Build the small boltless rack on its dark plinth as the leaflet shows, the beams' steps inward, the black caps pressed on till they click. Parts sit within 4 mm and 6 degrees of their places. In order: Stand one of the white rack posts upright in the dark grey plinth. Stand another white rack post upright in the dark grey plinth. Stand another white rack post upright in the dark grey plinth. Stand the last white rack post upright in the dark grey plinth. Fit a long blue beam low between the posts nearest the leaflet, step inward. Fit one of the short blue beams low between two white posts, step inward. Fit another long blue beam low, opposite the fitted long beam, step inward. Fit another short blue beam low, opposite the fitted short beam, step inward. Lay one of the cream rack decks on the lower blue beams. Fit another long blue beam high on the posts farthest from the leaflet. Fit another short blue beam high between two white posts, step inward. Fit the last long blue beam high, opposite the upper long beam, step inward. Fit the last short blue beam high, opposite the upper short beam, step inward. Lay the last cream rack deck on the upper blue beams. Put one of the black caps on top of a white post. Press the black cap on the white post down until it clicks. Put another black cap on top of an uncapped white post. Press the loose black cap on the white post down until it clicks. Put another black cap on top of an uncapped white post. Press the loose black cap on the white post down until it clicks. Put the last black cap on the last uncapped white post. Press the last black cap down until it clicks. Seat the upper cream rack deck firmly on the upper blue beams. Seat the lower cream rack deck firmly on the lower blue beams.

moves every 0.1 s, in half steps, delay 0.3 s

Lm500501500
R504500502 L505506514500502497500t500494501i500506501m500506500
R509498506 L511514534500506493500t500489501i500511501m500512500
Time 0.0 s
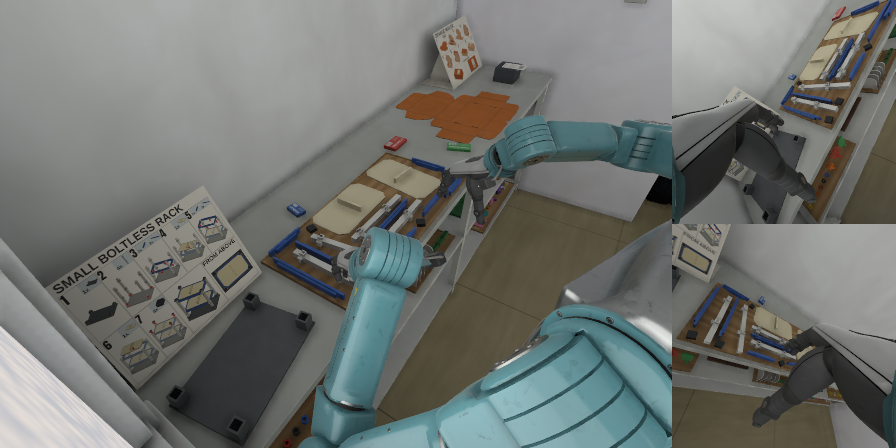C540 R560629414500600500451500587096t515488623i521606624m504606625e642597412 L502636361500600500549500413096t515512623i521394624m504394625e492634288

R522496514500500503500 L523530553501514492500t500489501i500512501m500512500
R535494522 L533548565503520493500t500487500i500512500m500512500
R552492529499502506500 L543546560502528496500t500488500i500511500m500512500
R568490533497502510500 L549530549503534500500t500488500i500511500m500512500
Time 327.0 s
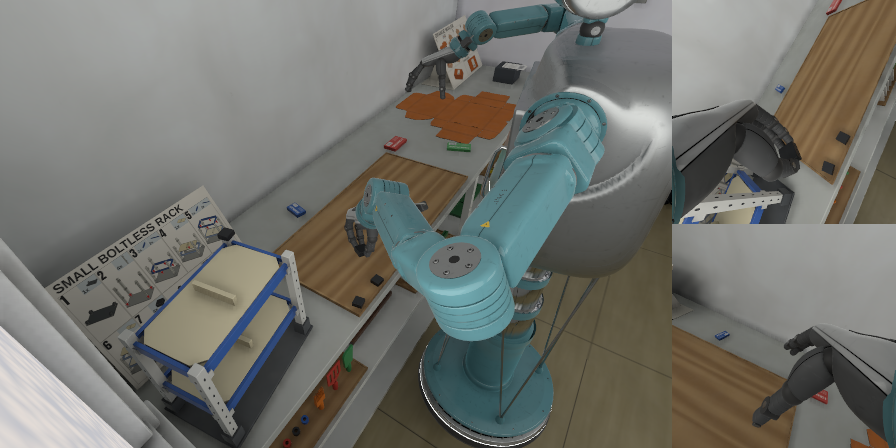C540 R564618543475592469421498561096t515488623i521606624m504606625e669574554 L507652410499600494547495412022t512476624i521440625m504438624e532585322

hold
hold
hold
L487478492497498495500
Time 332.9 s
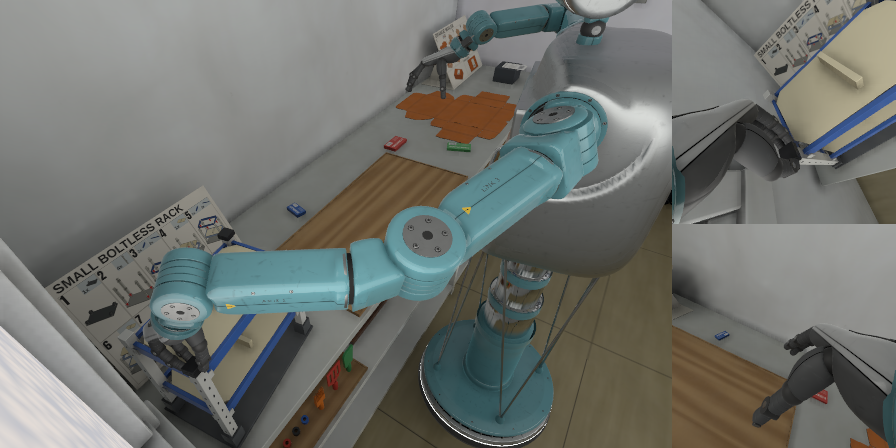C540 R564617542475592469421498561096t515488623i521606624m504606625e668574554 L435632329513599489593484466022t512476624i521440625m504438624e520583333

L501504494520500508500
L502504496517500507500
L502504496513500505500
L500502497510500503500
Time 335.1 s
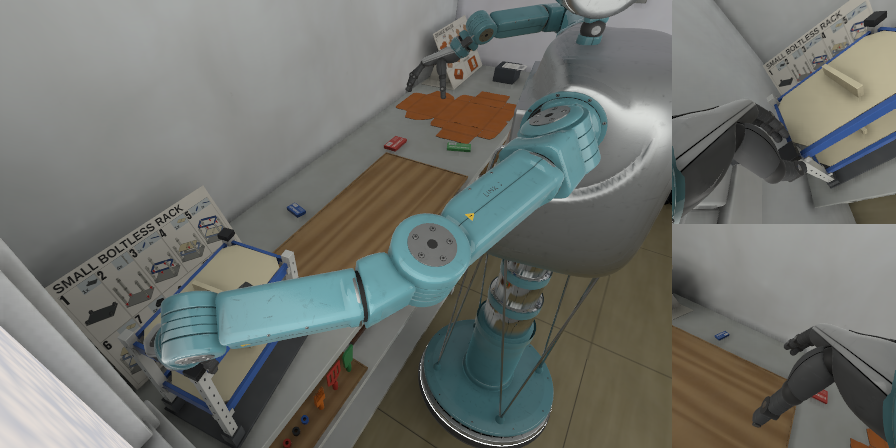C540 R564617542475592469421498561096t515488623i521606624m504606625e668574554 L435634329506599508593497464046t517483624i520423625m504422623e522585332

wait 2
L500490500
L502480499
L505478497500500503500
L510486493499500508500
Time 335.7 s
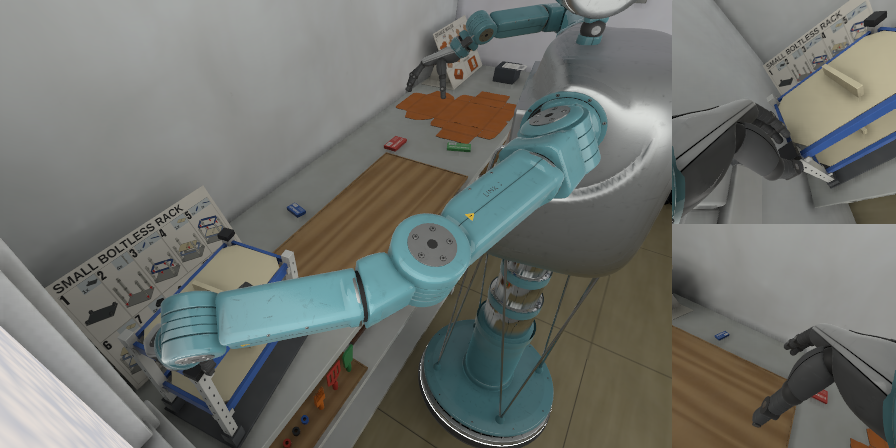C540 R564617542475592469421498561096t515488623i521606624m504606625e668574554 L435634329506599508593497464041t515481625i521425625m504424625e522584332

L520494491497500517500
L529498489498500521500
L531502492499500523500
L527504493499500520500
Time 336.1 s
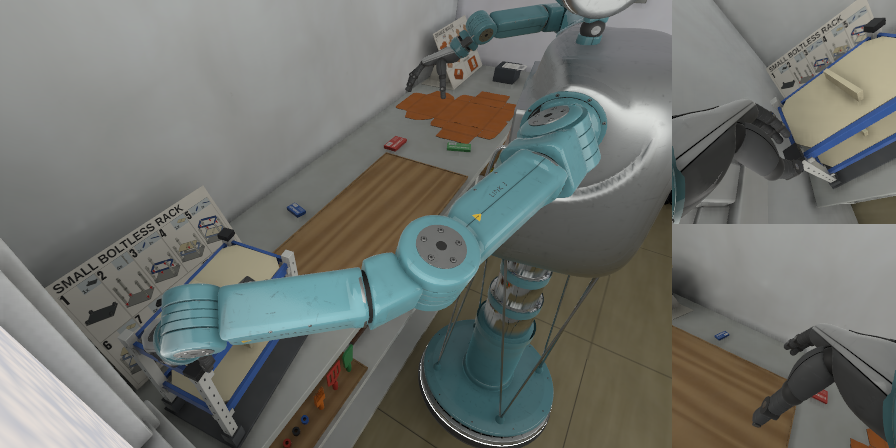C540 R564617542475592469421498561096t515488623i521606624m504606625e668574554 L436630328502600507593501464041t515481625i521425625m504424625e528583324

L518504495
L509502496499498506500
L503502498
L502500499501500502500
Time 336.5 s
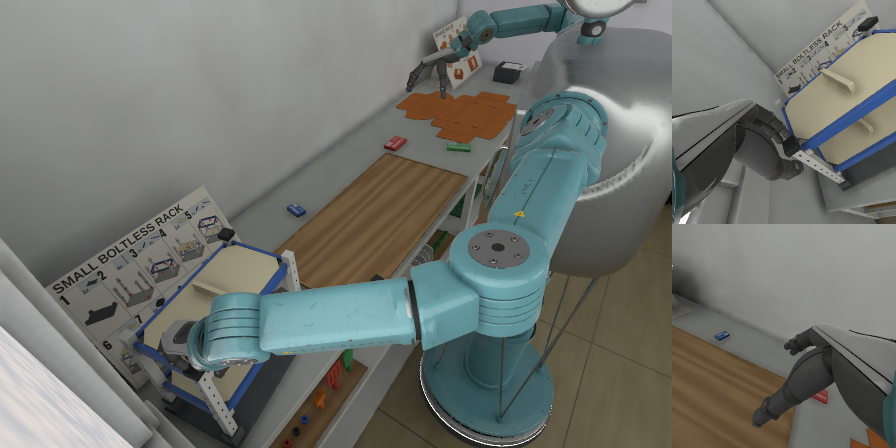C540 R564617542474592469421498561096t515488623i521606624m504606625e669574554 L441631326487599506592514464041t515481625i521425625m504424625e539574315

hold
hold
hold
hold
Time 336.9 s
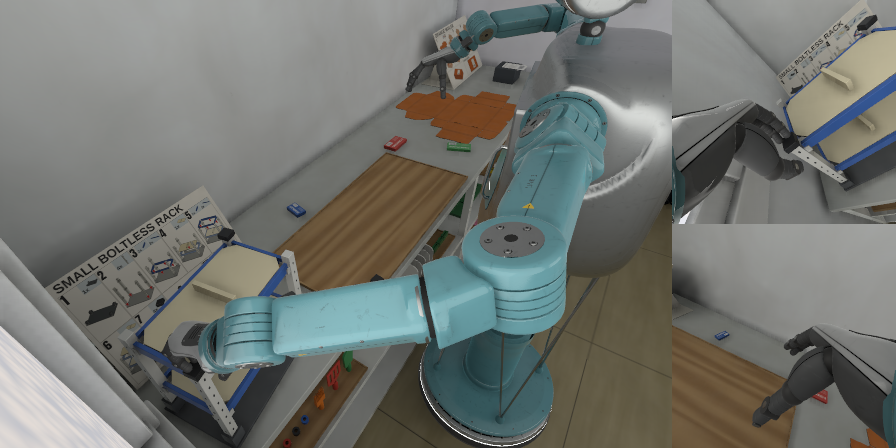C540 R564617542475592469421498561096t515488623i521606624m504606625e668574554 L442631326485599506592516464041t515481625i521425625m504424625e540572315

hold
L503508500
L503516500
L503518500
L503520500
L504526502m500500501
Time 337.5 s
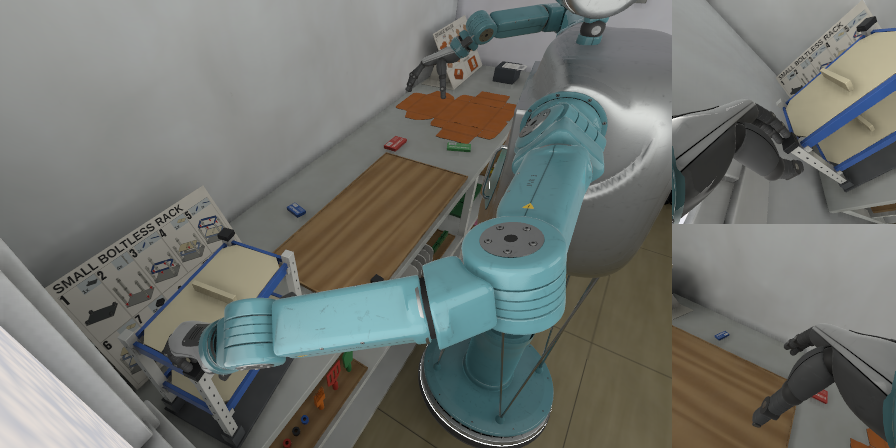C540 R564617542475592469421498561096t515488623i521606624m504606625e668574554 L443632326486599506592516464041t515481625i521425625m504424625e540573315

L504532502498502497500m500501502
L504538502i501500501
L505542504i501501501m500501503
hold
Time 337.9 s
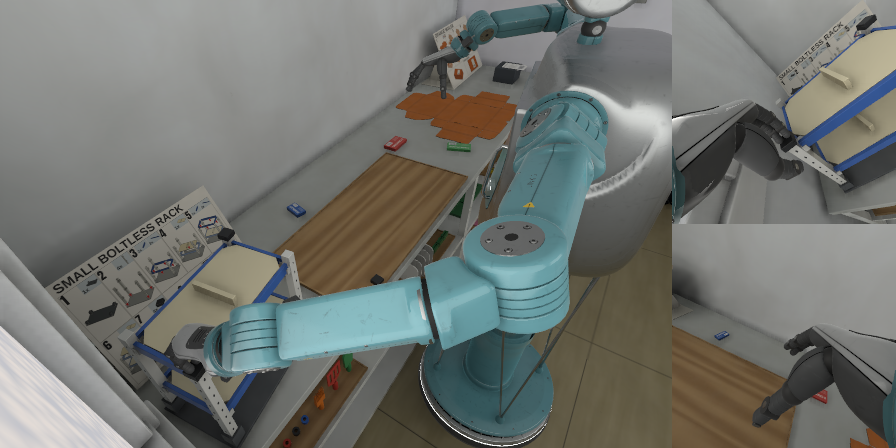C540 R564617543474592469421498561096t515488623i521606624m504606625e668574554 L442633326483598506592518465041t515481625i521425625m504424625e540572315

L506540501m500501503
L504532499
L503524498i501501500m500501503
L502514499i500500499
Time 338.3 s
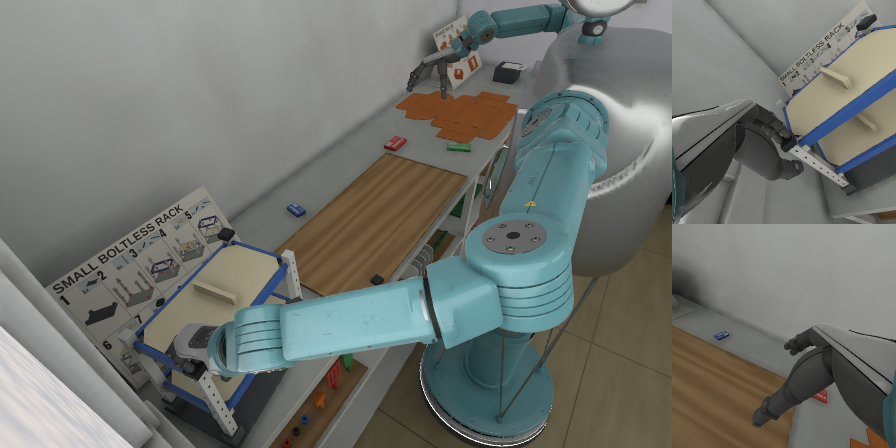C540 R565617543474592469421498561096t515488623i521606624m504606625e668574554 L442633326481598506591520465041t515481625i521425626m504425625e541572314

L502508499m499500502
L502502499m499499500
L500498497m499498498
L499496498m500497497
